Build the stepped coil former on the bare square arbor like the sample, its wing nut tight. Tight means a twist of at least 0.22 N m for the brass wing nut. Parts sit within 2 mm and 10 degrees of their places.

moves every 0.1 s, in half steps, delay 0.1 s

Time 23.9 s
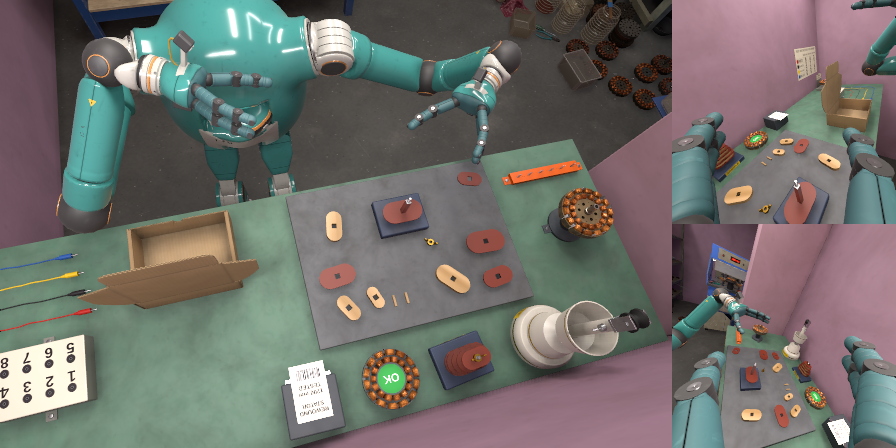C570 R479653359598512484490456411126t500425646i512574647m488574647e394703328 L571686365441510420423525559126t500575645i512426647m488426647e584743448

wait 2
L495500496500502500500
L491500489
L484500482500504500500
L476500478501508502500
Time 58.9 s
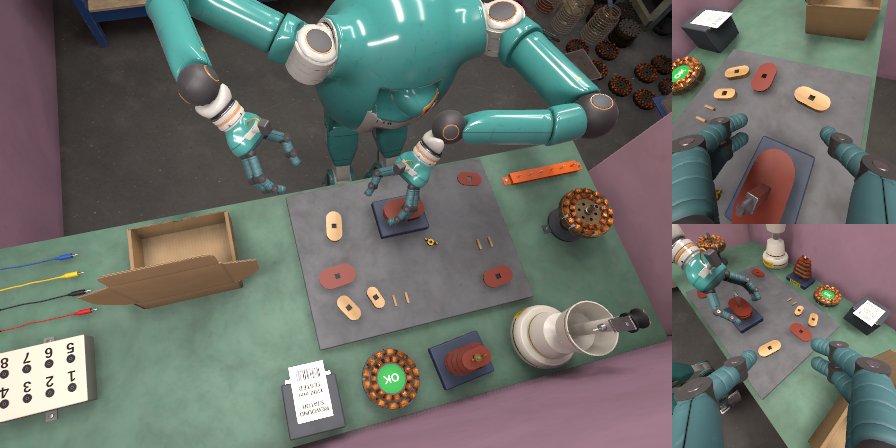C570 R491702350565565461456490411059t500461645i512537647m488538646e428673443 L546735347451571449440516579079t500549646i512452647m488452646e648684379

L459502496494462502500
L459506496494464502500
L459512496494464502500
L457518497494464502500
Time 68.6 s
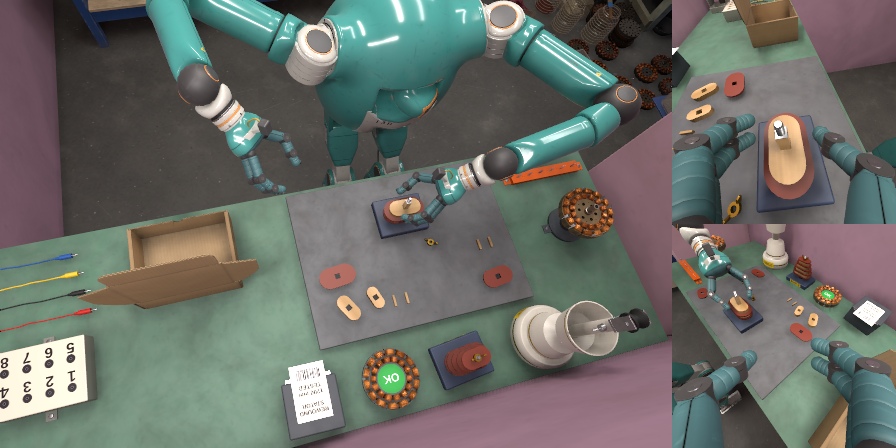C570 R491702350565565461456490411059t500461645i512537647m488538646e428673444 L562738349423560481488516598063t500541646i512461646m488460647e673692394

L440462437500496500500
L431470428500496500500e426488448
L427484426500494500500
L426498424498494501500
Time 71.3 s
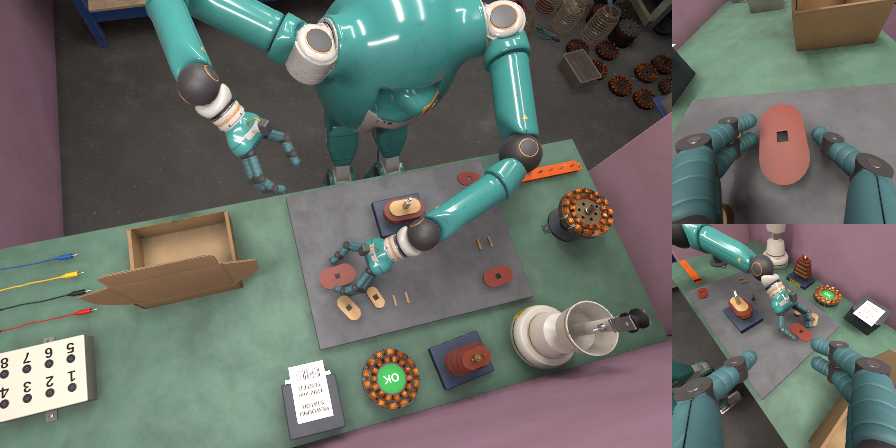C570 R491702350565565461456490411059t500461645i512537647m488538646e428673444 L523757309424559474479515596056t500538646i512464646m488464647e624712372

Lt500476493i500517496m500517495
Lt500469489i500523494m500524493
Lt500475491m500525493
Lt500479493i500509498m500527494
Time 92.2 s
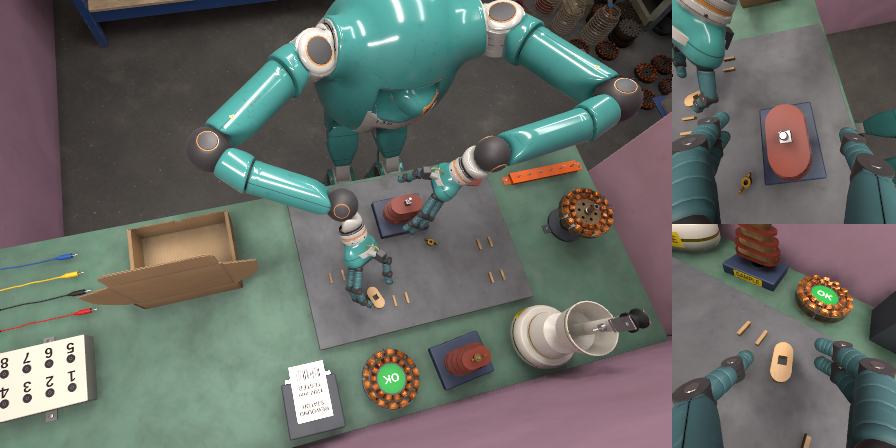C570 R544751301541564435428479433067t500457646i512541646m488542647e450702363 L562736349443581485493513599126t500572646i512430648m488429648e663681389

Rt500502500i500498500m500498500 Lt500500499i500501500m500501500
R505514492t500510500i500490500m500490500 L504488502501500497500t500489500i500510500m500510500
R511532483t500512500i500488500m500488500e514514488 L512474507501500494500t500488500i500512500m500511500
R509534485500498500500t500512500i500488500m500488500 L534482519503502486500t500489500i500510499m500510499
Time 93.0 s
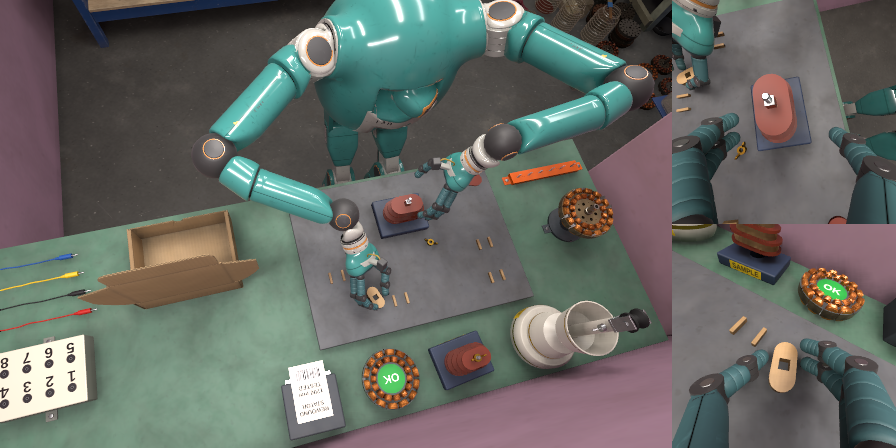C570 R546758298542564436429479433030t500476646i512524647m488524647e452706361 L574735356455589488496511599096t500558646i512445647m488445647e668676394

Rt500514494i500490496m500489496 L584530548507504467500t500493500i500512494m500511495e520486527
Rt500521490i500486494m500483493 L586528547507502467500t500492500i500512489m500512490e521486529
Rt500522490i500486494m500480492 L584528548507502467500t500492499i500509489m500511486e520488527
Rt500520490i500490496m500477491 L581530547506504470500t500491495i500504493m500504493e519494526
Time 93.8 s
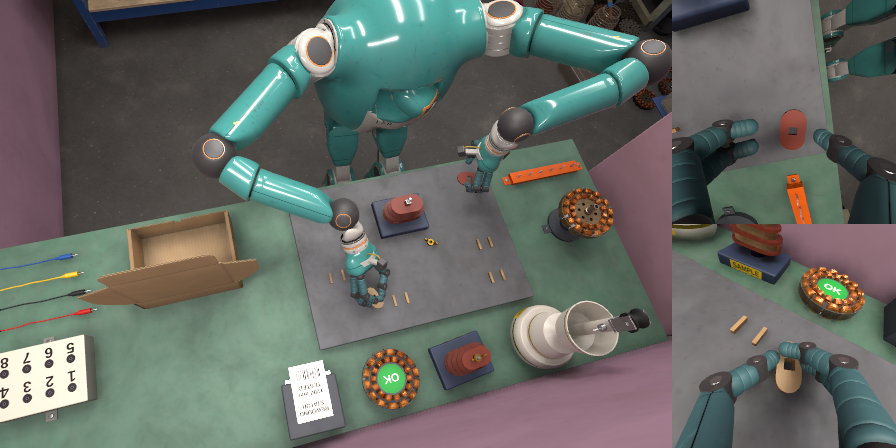C570 R546757299542564436429479432009t500487643i512503640m488524647e452705361 L610749377497600499503502600054t500538638i512467632m488467632e678672407

R510458541500470500500t500513495i500501501m500478493 Lt500498496
R511464550500464500500t500512495i500502501m500479493 Lt500499502i500502500m500502500
R514466551499462498500t500510496i500504502m500481494 L499500498t500502503i500500499m500499500
R515466552500462500500t500508497i500505502m500482495 Lt500499498i500499500m500499500
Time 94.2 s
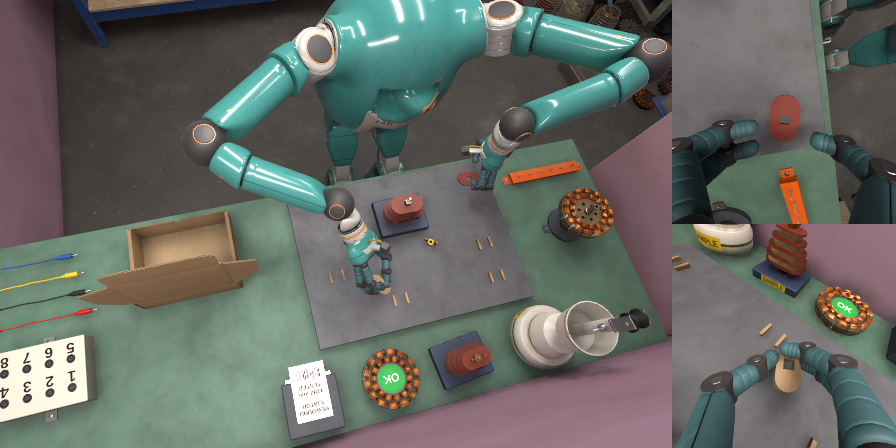C570 R548748307554564445443479420010t500486644i512503641m488524647e448698365 L614752379500600499503501600050t500535632i512468632m488468631e680673409

R515466552500462500500t500507498m500483495 Li500499500m500499500
R516466550500462500500t500506497i500503501
R516466550500462500500
R515466552500460500500t500507497i500502501m500483494
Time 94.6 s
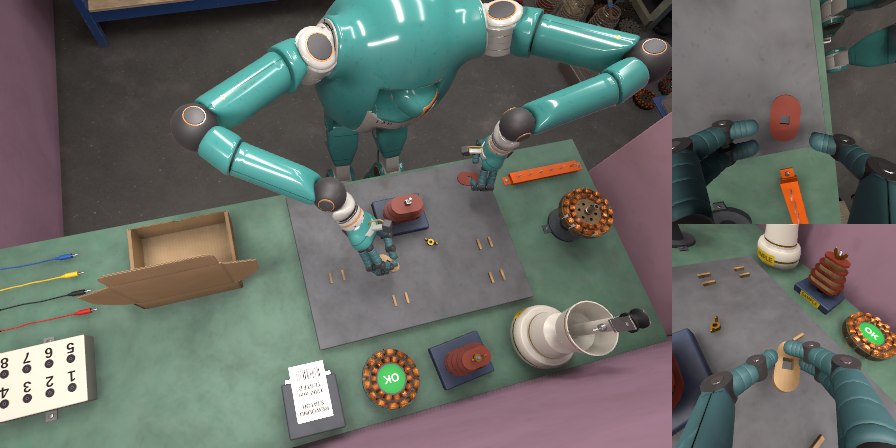C570 R552741318567564462468478408014t500485645i512508643m488523647e444691369 L614752379500600499503501600049t500534631i512467631m488467631e680673409

R515466552502460499500t500510497i500499500m500482494
R517466551502462499500t500512496i500498500m500481494
R517466551500462500500
R517466551500460500500t500511496i500499500m500484495
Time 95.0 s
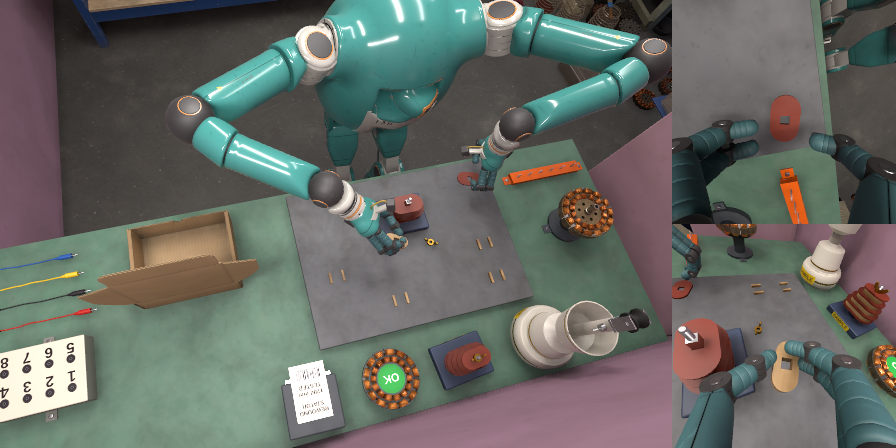C570 R555733330575563482495479402014t500484645i512508643m488522647e443688371 L614752379500600499503501600049t500534630i512467631m488467631e680673409

R517466551500460500500t500509497i500501500m500485495e511496491
R520472556500462500500t500507497i500502500m500486495
R522478562500462500500t500507498i500503501m500486496
R519492559503468501500t500506498
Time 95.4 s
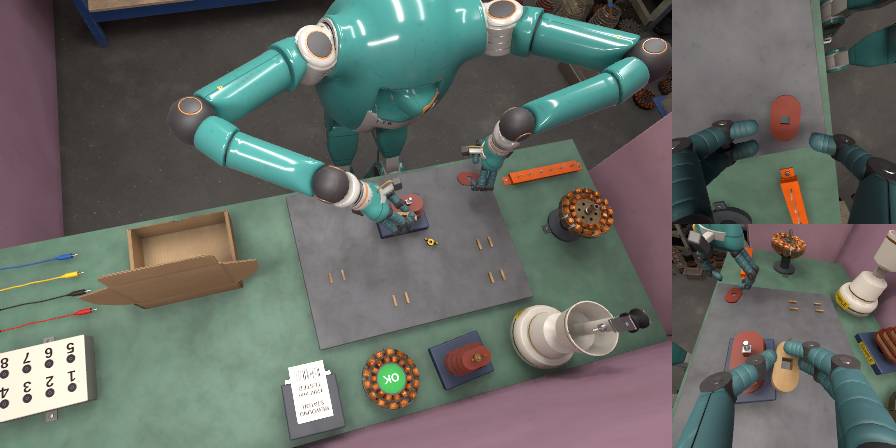C570 R559726342577563504523478405014t500484645i512508643m488522647e445687369 L614752379500600499503501600049t500534630i512467631m488467631e680673409

R516502550502478499500t500507498m500485495
R510506534500488500500t500508497
Rm500486495
R501500502500498500500t500507497i500501500m500487496
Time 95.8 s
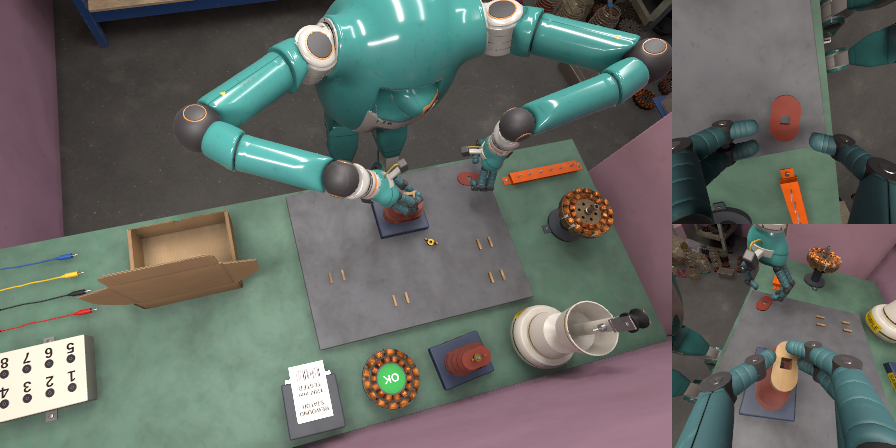C570 R562726353575563518539479410016t500483646i512510644m488521647e447689367 L614752379500600500503500600049t500534630i512467631m488467631e680673409

hold
hold
R503508501498500501500t500509497i500499500m500485495
R506516501t500511496i500498499
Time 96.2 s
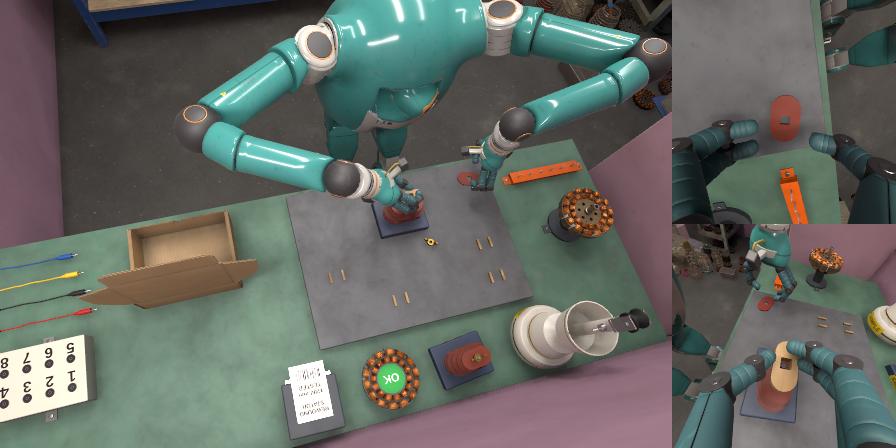C570 R562726353575563519540479411016t500483645i512511644m488521647e447689367 L614752379500600499503501600049t500534630i512467631m488467631e680673409

R506522501m500484494
R503526501
R500522500498502501500
R498518501
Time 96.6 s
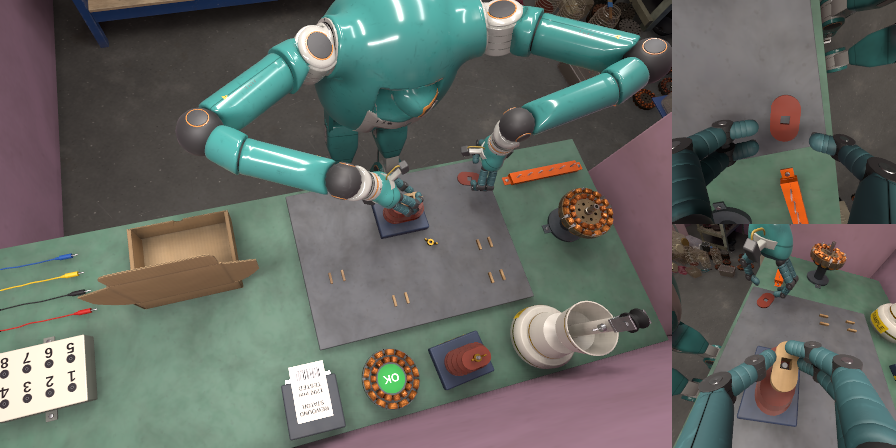C570 R563730353575564518540478411015t500483645i512509643m488521647e448691366 L614752379500600499503501600049t500534630i512467631m488467631e680673409

R499514498
R499514498
R500514500
R500514500
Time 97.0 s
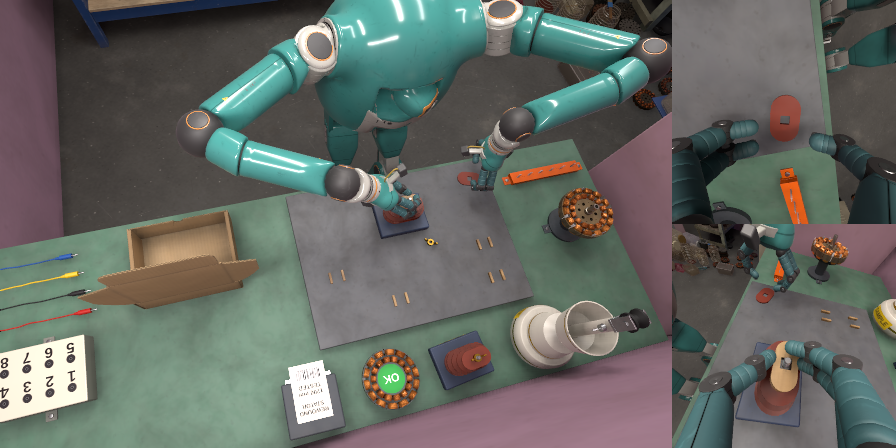C570 R563733353575564517539478411015t500483645i512509643m488521647e448692366 L614752379500600499503501600049t500534630i512467631m488467631e680673409

hold
hold
hold
L500512500500502500500
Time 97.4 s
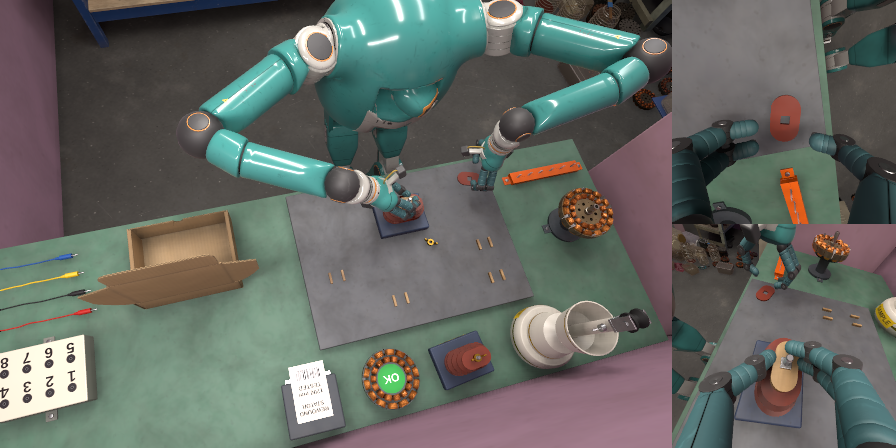C570 R563735353575564517539478411015t500483645i512509643m488521647e448693366 L614752379500600499503501600049t500534630i512467631m488467631e680673409

L498526501
L498536501500502500500
L498538501500502500500
L498534501500502500500
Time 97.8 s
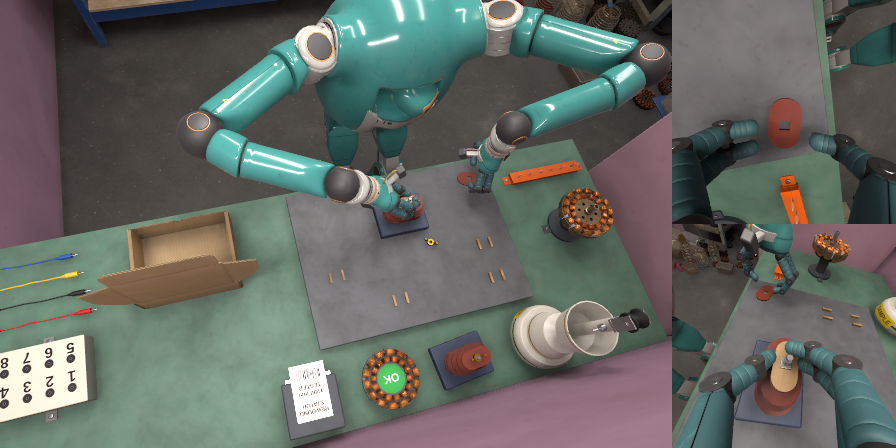C570 R563735353575564517539478411015t500483645i512509643m488521647e448693366 L614757379500600499504501600049t500534630i512467631m488467631e679676407

L500526500
L500516500
hold
hold
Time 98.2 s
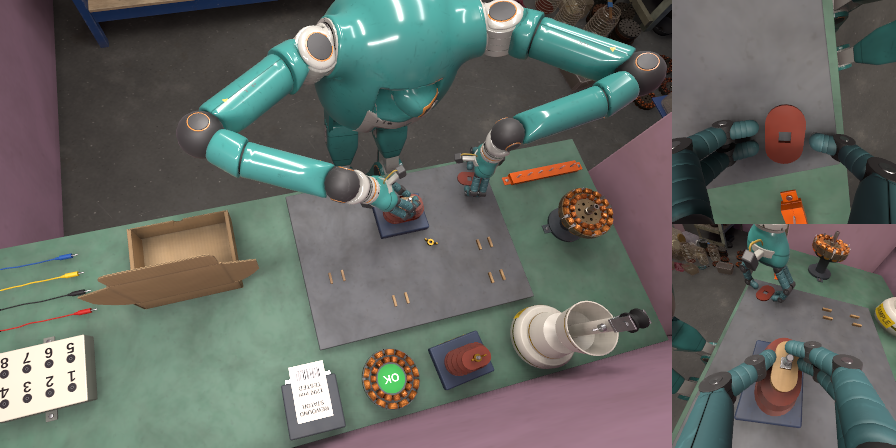C570 R563735353575564517539478411015t500483645i512509643m488521647e448693366 L614762379500600499505501600049t500534630i512468631m488468631e679679405

Rt500507498i500502501m500487496
Rt500495503i500518507m500503503
Rt500468506i500532508m500523505 Lt500500501i500499501m500499501
Rt500451502i500548505m500540503
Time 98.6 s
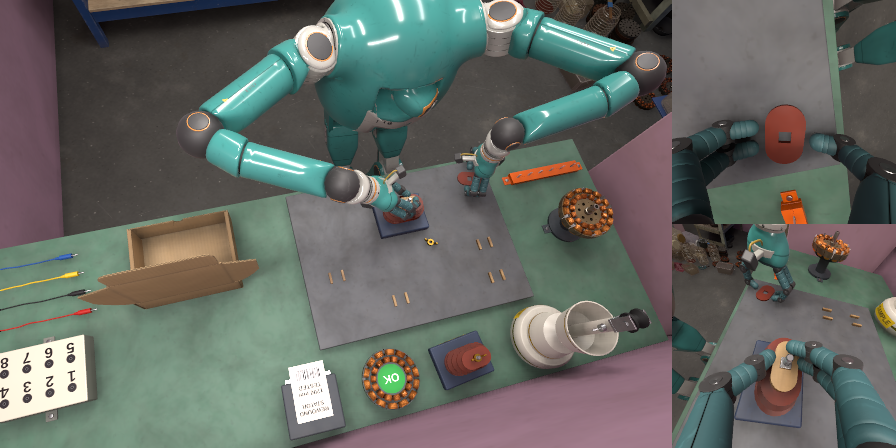C570 R563735353575564517539478411019t500482646i512514646m488522648e448693366 L614762379500600499505501600049t500534630i512468631m488468631e679679405

Rt500455498i500542499m500545497
Rt500472495i500529496
Rt500486496i500519495m500517495
Rt500492497 Li500499501m500499501
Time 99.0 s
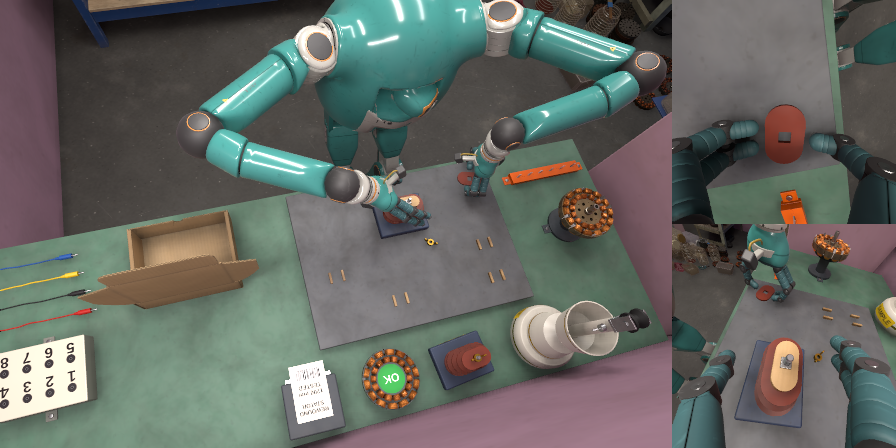C570 R563735353575564517539478411116t500432648i512563650m488567649e448693366 L614762379500600499505501600049t500534630i512468631m488468631e679679405

Rt500495498
Rt500507499i500493499m500492500 Lt500495499i500505500m500505500
Rt500512500i500489500m500488500
Rt500512500i500490500m500489500
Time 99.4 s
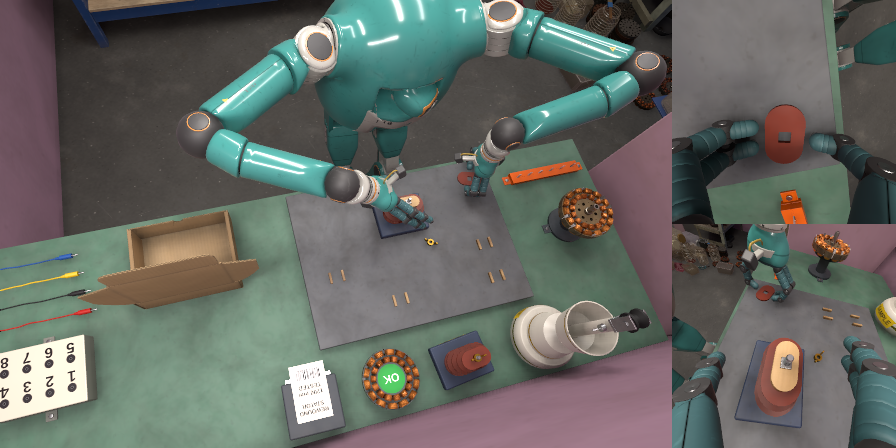C570 R563735353575564517539478411126t500427646i512571647m488571647e448693366 L614762379500600499505501600048t500533630i512468631m488468631e679679405

Rt500509499i500490499m500490499 Lt500494500i500506500m500506500
Rt500507499i500490499m500489499 Lt500494500
Rt500506500i500490500m500489500 Li500506500m500506500
Rt500506500i500490500m500495500 Lt500502500i500501500m500502500
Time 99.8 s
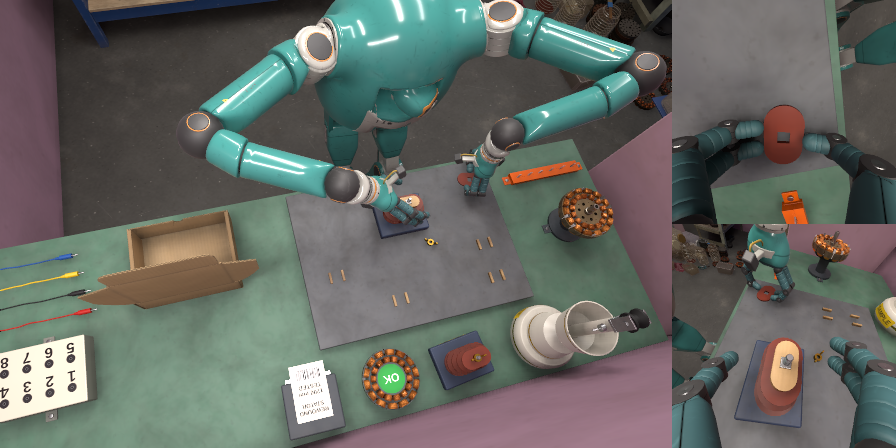C570 R563735353575564517539478411097t500441645i512556647m488555647e448693366 L613762379500600499505501600036t500526630i512473631m488473631e679679405

Rt500507500i500495500m500495500 Lt500500499i500503499m500503499
Rt500508500i500496500m500496500 Lt500499498
Rt500498500m500498500 Lt500497499i500503499m500503499
Rt500502501i500494500m500494500
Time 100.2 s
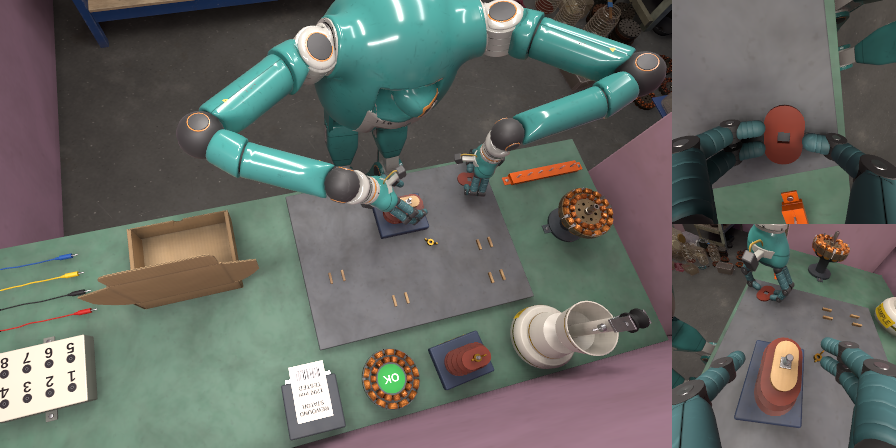C570 R563735353575564517539478411082t500449645i512548647m488548646e448693366 L613762379500600499505501600035t500526629i512474631m488474631e679679405

Rt500503500i500498500m500498500
Rt500502500
Rt500506500i500497500m500496500
R491498497503502501500t500502500i500501500m500501500 Li500503499
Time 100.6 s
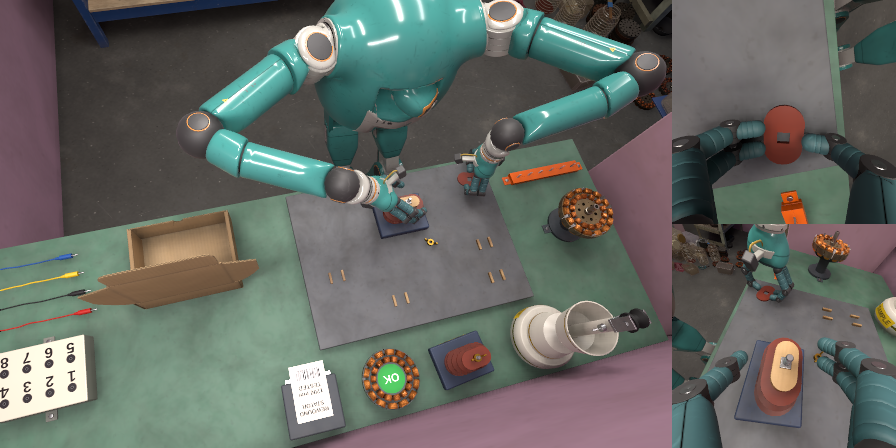C570 R563735353575564517539478411077t500451646i512545647m488545647e448693366 L613762379500600499505501600034t500526629i512474631m488474631e679679405

R470490491503506501500
R445482481506514501500 L501498502
R421476475508520502500e450468562 L501494502
R409472471511524502500e448460574 L498482501e498484504
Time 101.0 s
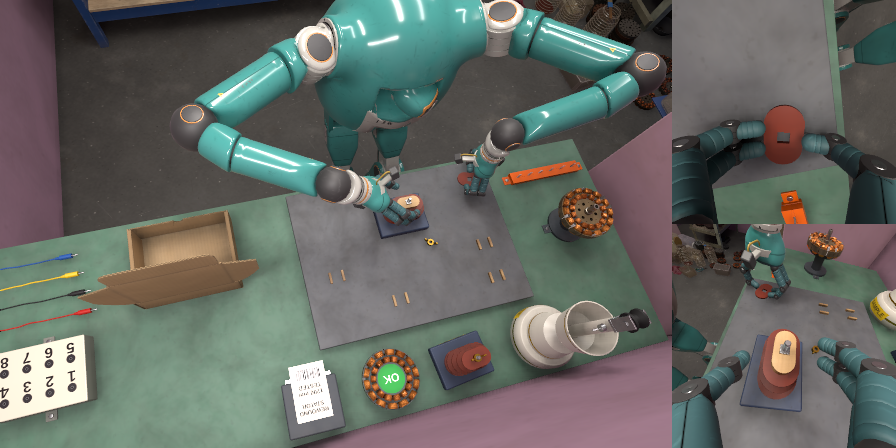C570 R557733351575564515534480408075t500453646i512545647m488545647e443691370 L613762379500600499505501600034t500526629i512475630m488475630e679679405

R404468470511524502500e453460578 L495464496t500497499i500503500m500503499
R412468472508522502500 L482446488500498500500t500496498
R428480478508518502500 L461438477502494499500i500504499m500504499
R453488483506512501500 L446430468502490499500t500495498
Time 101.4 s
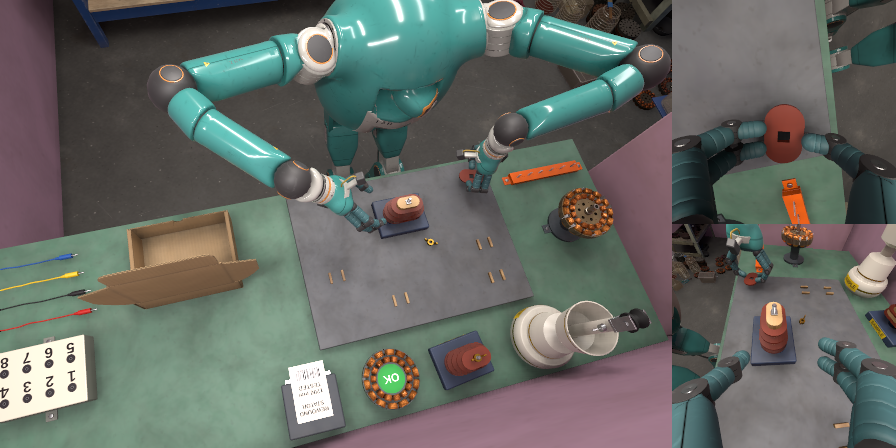C570 R537727344576564506518488402075t500453646i512545647m488545647e433683386 L612755378500600499504501600033t500526629i512475631m488475630e678674406

R480494492503506501500 L441428465500490500500t500494498i500505498m500505498
R496498498 L438426464500490500500i500506498m500506498
L438426464500490500500t500493497e443460471
L432434461500490500500e437460470
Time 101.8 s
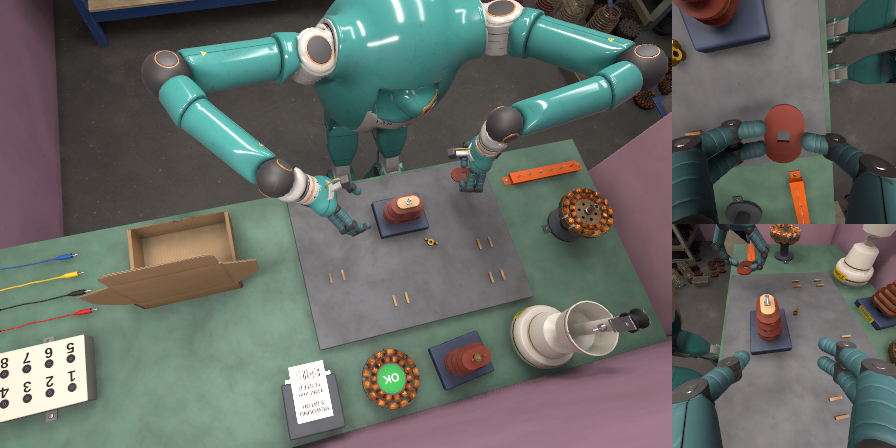C570 R531725342576565503512491401075t500453646i512545647m488545647e431681391 L599739371500600500497500600033t500526630i512475631m488475631e668667398

L424446457500488500500t500492497i500507498m500507498
L419462453500486500500
L415484450500486500500
L415498450497486499500e409498459
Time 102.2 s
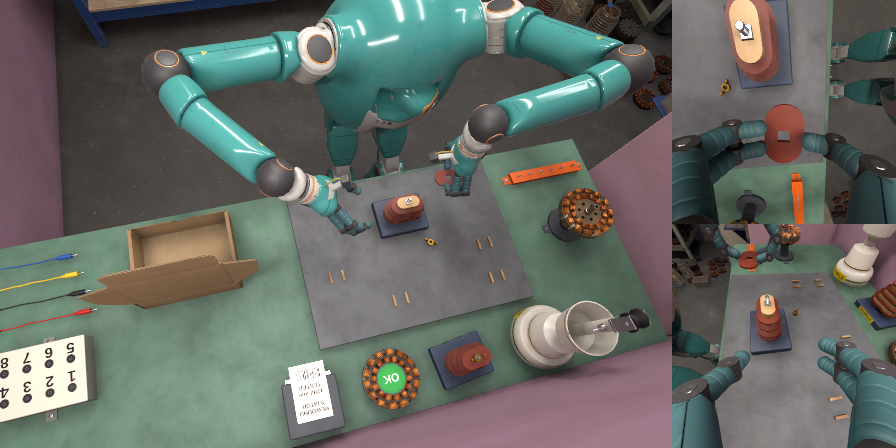C570 R531725342576565503512491401075t500453646i512545647m488545647e432681391 L583727362500600500488500599033t500526630i512476631m488476631e652661390

L416508452497488499500e412504464
L428510459498490501500e424508471
L444508470498492501500
L466506481498494501500
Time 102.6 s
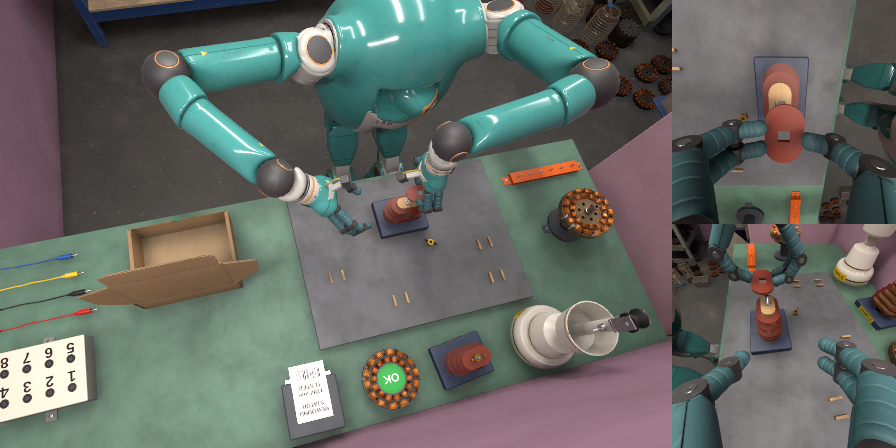C570 R531725342576565503512490401075t500453646i512545647m488545647e432681391 L566728352500600500479500598033t500526630i512476631m488476631e633662382

hold
hold
hold
hold
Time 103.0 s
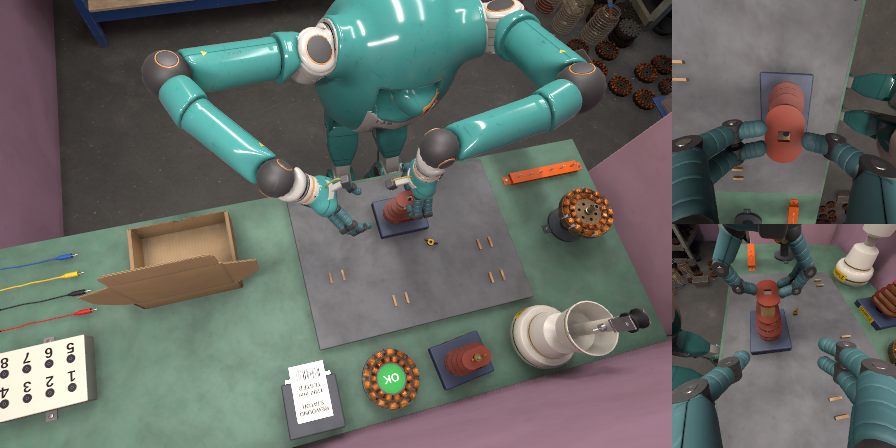C570 R531725342576565503512491401075t500453646i512545647m488545647e432681391 L562728349500600500476500597033t500526630i512476631m488476631e629663381

L501506502497500499500
L503512505
L503518505497500499500
L501522502
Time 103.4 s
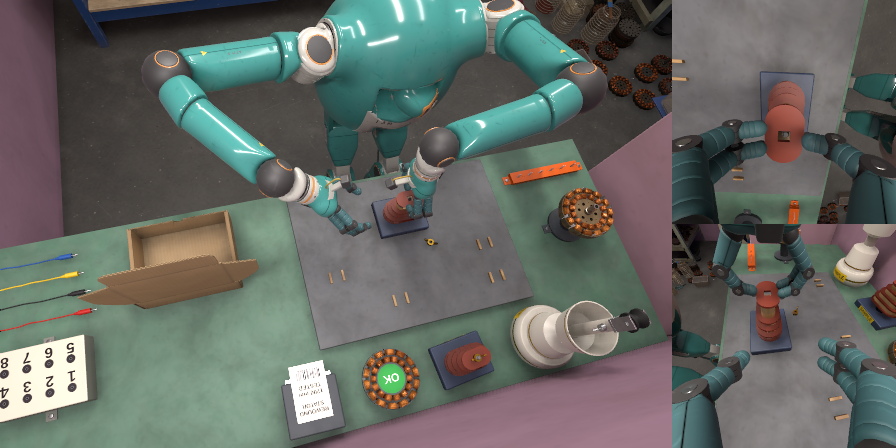C570 R531725342576565503512491401075t500453646i512545647m488545647e432681391 L562730350500600498476502597033t500526630i512476631m488476631e630663381

L500522500
L500520500
L500516500
L500512500
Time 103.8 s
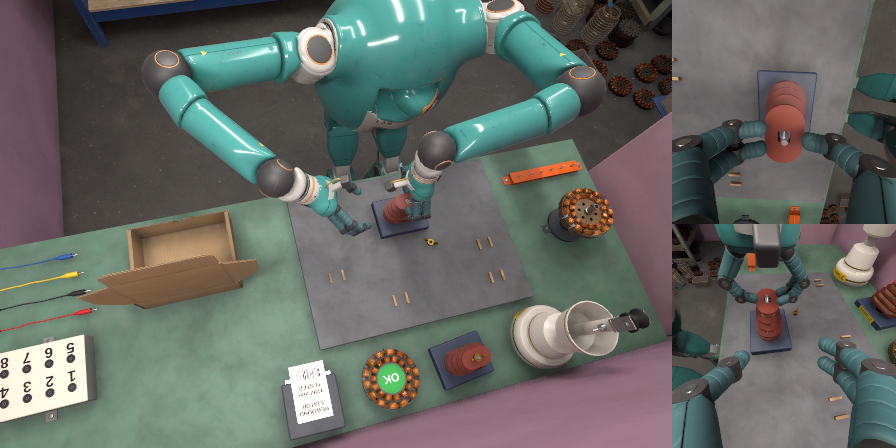C570 R531725342576565503512491401075t500453646i512545647m488545647e432681391 L562734350500600498476502597033t500526630i512476631m488476631e630665380

hold
L500506500
hold
hold
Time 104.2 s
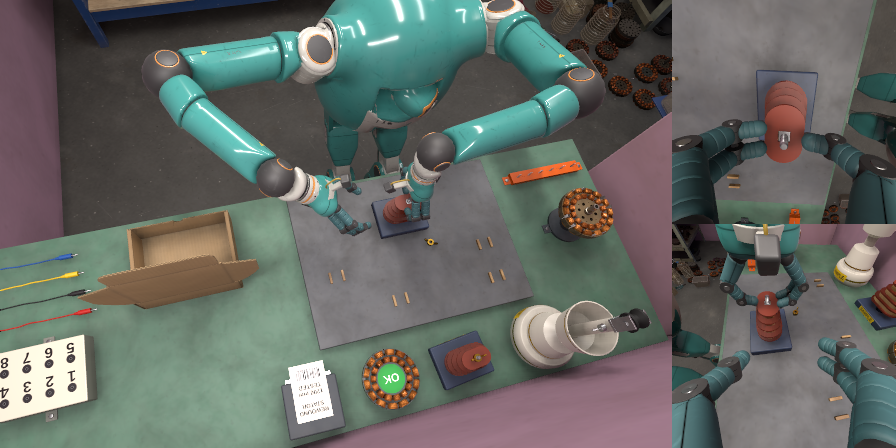C570 R531725342576565503512490401075t500453646i512545647m488545647e432681391 L562735350500600498476502597033t500526630i512476631m488476631e630665379

Rt500503498i500496496m500496496 Lt500494497i500505498m500505498
Rt500508492i500488486m500488486 Lt500498499i500502499m500502499
Rt500511487i500487485m500487485 Lt500501500i500499500m500499500
Rt500512486i500489489m500489489 Lt500502500i500498500m500498500
Rt500509491i500490495m500490495 Lt500504500i500496500m500496500
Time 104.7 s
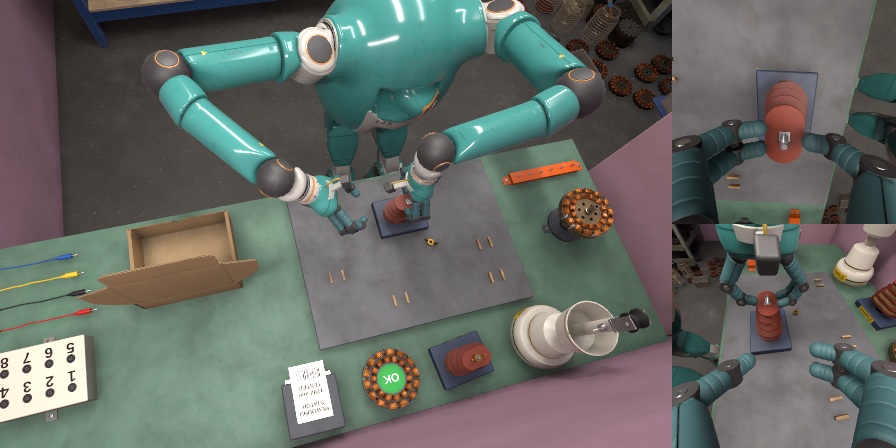C570 R531725342576565503512491401052t500463636i512532633m488532633e432681391 L562735350500600498476502597034t500526629i512475631m488475631e630665379

Rt500506496m500495499 Lt500505500i500495500m500495500
Rt500503499m500495500 Lt500508504i500491504m500491504
Rt500504500
Rt500494503m500499500
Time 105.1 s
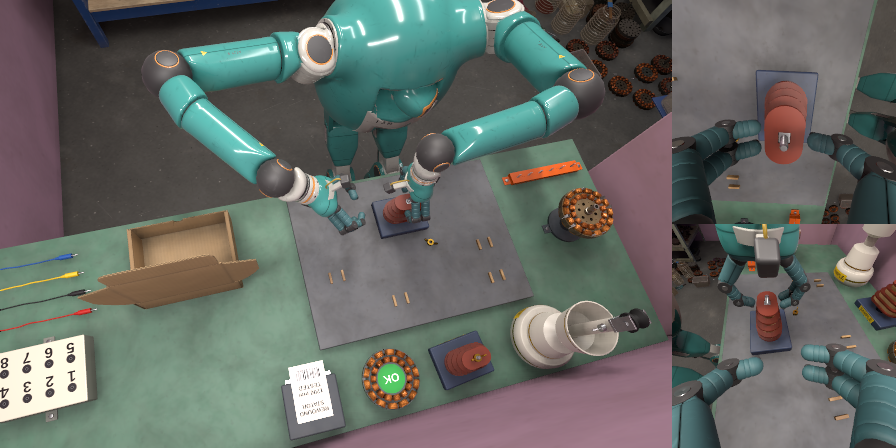C570 R531725342576565503512491401036t500471629i512524631m488525631e431681391 L562736350500600498476502597048t500533632i512468633m488468633e630666379

Rt500502499i500497499m500496499
Rt500503499i500499500m500499500
Rt500508497i500497499m500497499
Rt500509497i500495498m500495498
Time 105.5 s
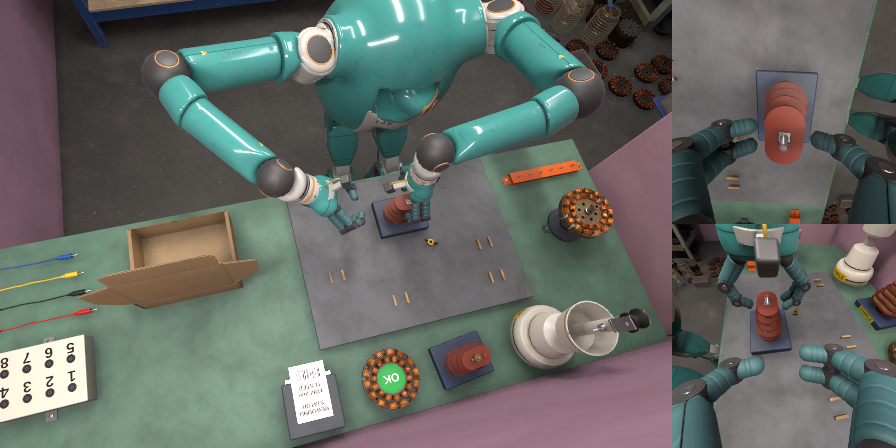C570 R531725342576565503512490401032t500473629i512522630m488522630e432681391 L562736350500600498476502597053t500536634i512465635m488465635e630666379

Rt500501500i500501500m500501500 L500498500
R503500501501500502500 L500496500
R522500497504506509500 L503482501498498501500
R544498495506512520500t500499501 L511470502496498505500
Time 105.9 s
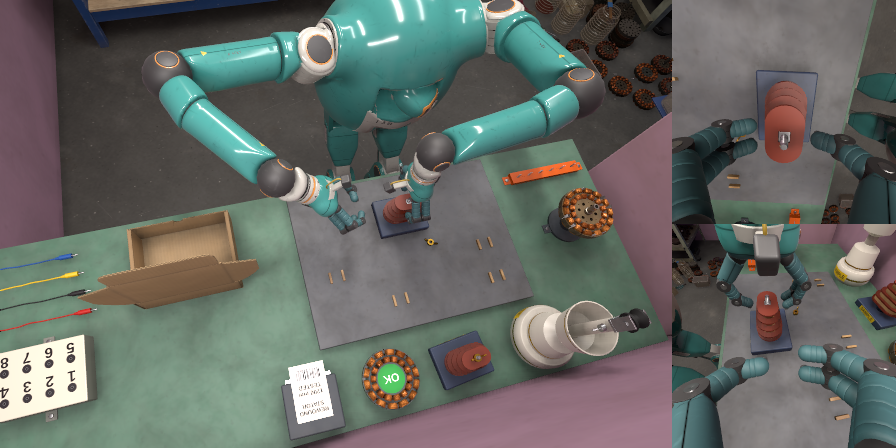C570 R532725342575566503512491401029t500476629i512522630m488522630e432681390 L562735350500600498476502597053t500536634i512465635m488465635e630665379

R558498493508516526500i500501501 L532468508493496514500
R564498492507518529500 L552476514489494524500e600488535
R567498492507518529500 L561482517486492530500e617496548
R565496493507520529500 L561484517486494530500e617504555
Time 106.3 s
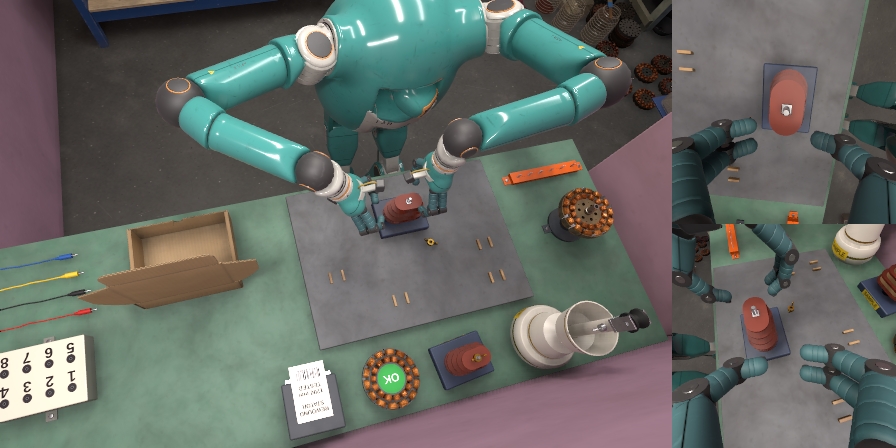C570 R544725340561579499502497400030t500476630i512523631m488523630e439683377 L570729352488599490472506596053t500536634i512465635m488465635e642663384

R564498492508520531500 L560484515486494530500e612516561
R564500492508518531500 L560486515486492530500e607522569
R564504492509518528500 L560486515486492530500e596524578
R564508492507520529500 L560486515486494530500e590524587
